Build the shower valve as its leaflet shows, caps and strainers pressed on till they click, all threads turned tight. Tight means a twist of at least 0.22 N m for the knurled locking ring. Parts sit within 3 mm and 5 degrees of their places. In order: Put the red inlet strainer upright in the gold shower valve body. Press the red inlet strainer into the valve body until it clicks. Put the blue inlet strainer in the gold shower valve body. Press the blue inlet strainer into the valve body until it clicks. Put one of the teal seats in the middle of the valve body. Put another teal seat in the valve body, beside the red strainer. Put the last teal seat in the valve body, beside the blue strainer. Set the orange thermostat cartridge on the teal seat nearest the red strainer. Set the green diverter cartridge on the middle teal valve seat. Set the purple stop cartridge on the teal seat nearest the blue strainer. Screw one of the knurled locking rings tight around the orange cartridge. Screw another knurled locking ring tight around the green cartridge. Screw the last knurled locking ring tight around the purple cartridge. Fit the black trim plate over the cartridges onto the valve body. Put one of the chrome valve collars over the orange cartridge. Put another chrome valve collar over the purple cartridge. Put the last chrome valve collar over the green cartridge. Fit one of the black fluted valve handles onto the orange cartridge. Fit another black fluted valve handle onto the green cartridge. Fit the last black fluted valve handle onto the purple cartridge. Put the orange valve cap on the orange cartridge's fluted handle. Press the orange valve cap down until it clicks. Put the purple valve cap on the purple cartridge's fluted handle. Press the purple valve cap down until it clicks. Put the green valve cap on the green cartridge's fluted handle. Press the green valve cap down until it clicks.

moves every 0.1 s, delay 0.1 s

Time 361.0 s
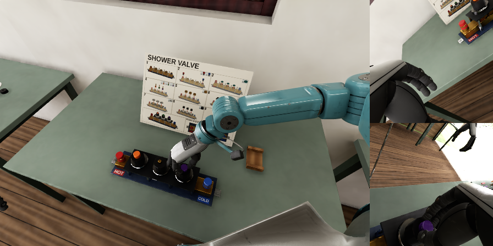C550 R502623312499600500403499476014t515533624i524562625m507562626e594557316 L386616273500600500487500401056t515489624i524418626m506417625e374533187 E481550

Rt500499500i500501500m500501500
Rt500499500i500501500m500501500
Rt500498500i500502500m500502500
R500500500t500497500i500502500m500502500
Rt500495500i500504500m500504500
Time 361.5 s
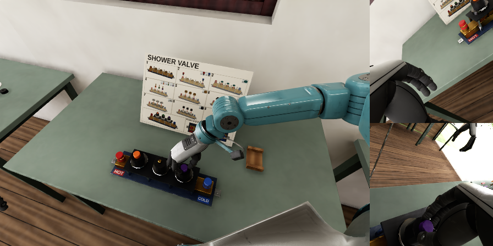C550 R502623312499600500403499477019t515530624i524565626m507565626e594557316 L386616273500600500487500401056t515489624i524418626m506417625e374533187 E481550

hold
Ri500502500m500502500
hold
R499498500m500499500
R499492500
R496485499
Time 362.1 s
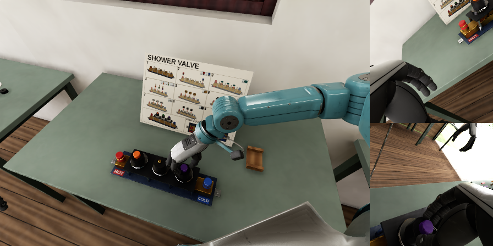C550 R502623312499600500403499477026t515527624i524568626m507568626e594557316 L386616273500600500487500401056t515489624i524418626m506417625e374533187 E481550

R489487497500500499500
R484493496
R488501497
R495507499
R499509500
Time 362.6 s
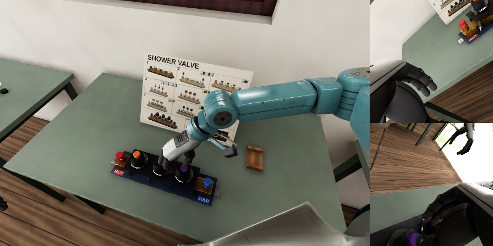C550 R497619311500600500403500476026t515526624i524568626m507567626e590557318 L386616273500600500487500401056t515489624i524418626m506417625e374533187 E481550

R500509500
R500511500
R501513500
hold
R502513499
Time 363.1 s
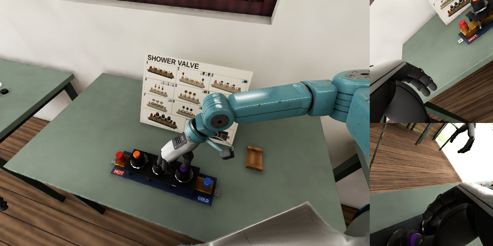C550 R496621312501600501403501477027t516525624i524568626m507567626e589558319 L386616274500600500487500401056t515489624i524418626m506417625e374533188 E481550

Rt499501501
hold
hold
R502514500t499502501
R502515500
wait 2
R501498500500500501500e502497500
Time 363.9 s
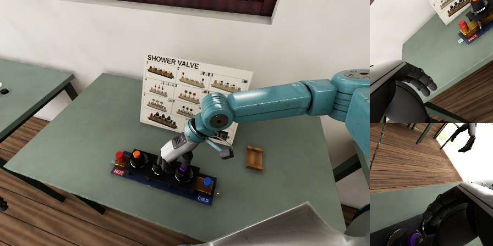C550 R496620312502600501403502477026t516526625i524568626m507567626e588558319 L386616274500600500487500401056t515489624i524418626m506417625e374533188 E481550

R501482500500500500500e503487503
R499466501
R500462500500500502500t500499500
R501468499
R501477500499500501500
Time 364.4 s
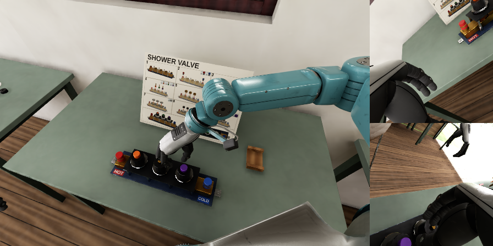C550 R497609311501600501403502477025t515527625i524568626m507567626e590551320 L386615273500600500487500401056t515489624i524418626m506417625e374532187 E481550

R500488500
hold
hold
hold
hold
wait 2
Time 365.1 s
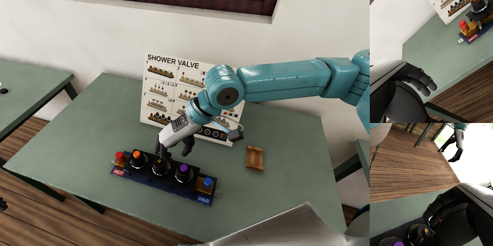C550 R497603311500600500403501477026t514526625i524568626m507567626e591548320 L386615273500600500487500401056t515489624i524418626m506417625e374533187 E481550

R499500500500500501500
R498499500
R498498499499500502500e502506498
R497497498498501504500e503510496
R496496498497501505500e504513495
R496494499497501505500e504514495
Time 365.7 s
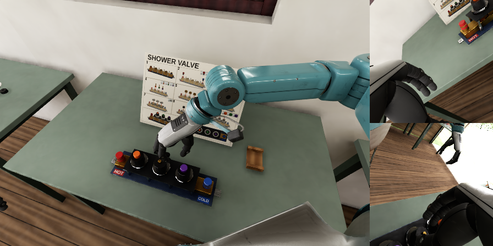C550 R495602311496600498403496477026t514526625i524568626m507567626e592552319 L386615273500600500487500401056t515489624i524418626m506417625e374533187 E481550

R496494500497502506500e505516493
R497493501497503506500e507518491
R499493503497504507500e508519489
R501493504497504507500e509519488
R502493506497505508500e510521485
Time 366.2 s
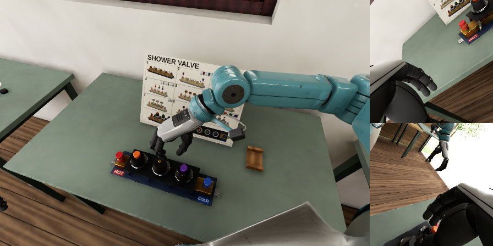C550 R493598311486599493403485482026t514526625i524568626m507567626e594560315 L386616273500600500487500401056t515489624i524418626m506417625e374533187 E481550

R505493508497506508500e511522483
R509494510497507507500e513521481
R513495512497508506500e514519479
R517496514497509506500e515518476
R521498516498510505500e516516474
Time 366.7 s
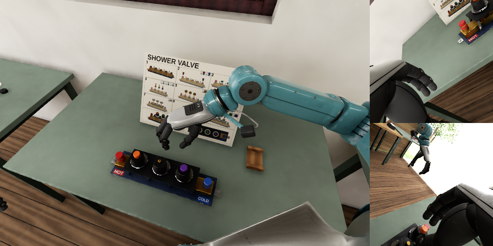C550 R497594315472595490404471495026t514526625i524568626m507567626e601570306 L386615273500600500487500401056t515489624i524418626m506417625e374533187 E481550

R525500517499510504500e517514473
R529501517500511503500e517511472
R533502517500511501500e518508471
R537503516501511500500e518505470
R540504515501511499500e518502470
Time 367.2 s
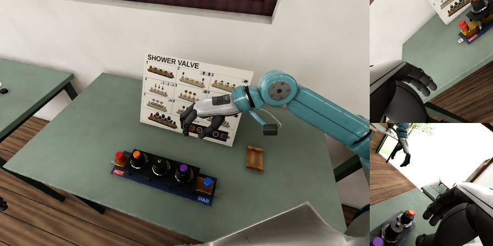C550 R511594324463593495408464514026t514526625i524568626m507567626e610577291 L386615273500600500487500401056t515489624i524418626m506417625e374533187 E481550

R542505514501511497500e518499471
R543504512502511495500e517495472
R544503510503510494500e517492472
R544502508503509494500e516490474
R543501506503508493500e515488476
